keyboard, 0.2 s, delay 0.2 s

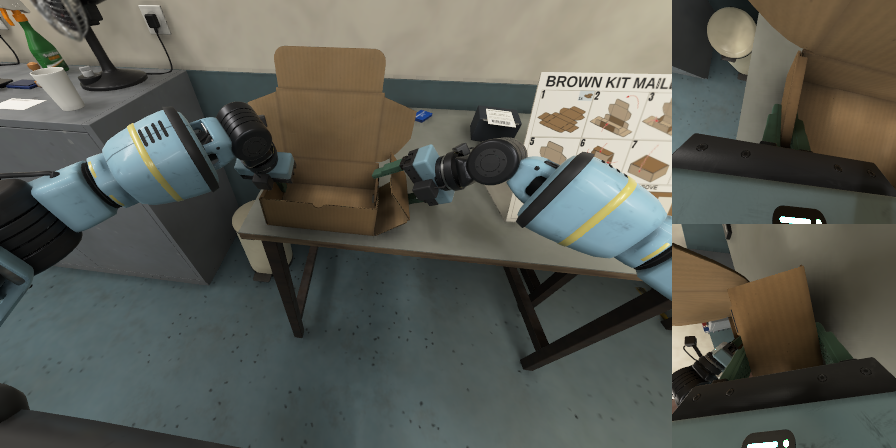R 117 344 436, -66 60 45, 63 77 -11, 76. L -139 383 486, 6 89 44, 99 1 -15, 9. Base. Head 8 47. Camera 1215, 0 73 69, 100 0 0

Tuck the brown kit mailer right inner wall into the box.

R> z30 L> x9 B 0 0 0.1
